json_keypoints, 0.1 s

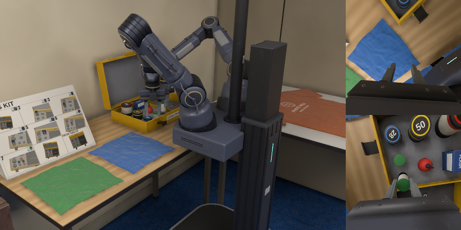R 443 -67 93, 0 9 -100, 100 -7 0, 32. L 279 190 161, 0 0 -100, -69 -72 0, 43. Base. Camera -753 1290 778, 59 -71 -38, -77 -64 0
{"right": {"points": [442.9, -77.6, 212.6, 417.6, -65.4, 93.1, 469.3, -69.0, 93.0]}, "left": {"points": [278.9, 190.0, 280.9, 256.8, 167.4, 161.0, 300.5, 212.6, 160.9]}, "base": [0.0, 0.0, 0.000]}

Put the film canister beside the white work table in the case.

{"right": {"points": [443.0, -78.0, 199.9, 418.7, -65.8, 80.4, 468.4, -69.3, 80.4]}, "left": {"points": [279.0, 190.2, 280.9, 256.9, 167.5, 160.9, 300.7, 212.8, 160.9]}, "base": [-0.1, 0.0, 0.000]}
